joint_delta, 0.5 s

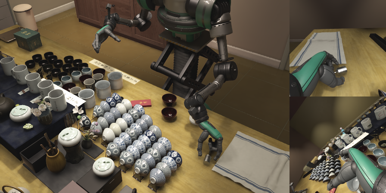R joints -13 28 15 142 -120 47 -115, 438 -155 248, 31 92 -24, 93 -34 -11, 96, tips 15 -12 123, 21 106 124, 4 106 125, -13 107 122, -28 104 102. L joints 18 26 5 88 -20 -81 117, 528 540 27, 53 21 -82, 37 -93 0, 29, tips 15 -16 124, 15 -76 125, 6 -44 75, -10 -40 66, -21 -39 59. Torso joints 213. Camera 1222 896 920, -55 -56 -62, -70 72 -3

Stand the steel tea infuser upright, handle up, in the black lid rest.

L501497498489496510505498t500498501i500500501m501500500r500500500l500500501
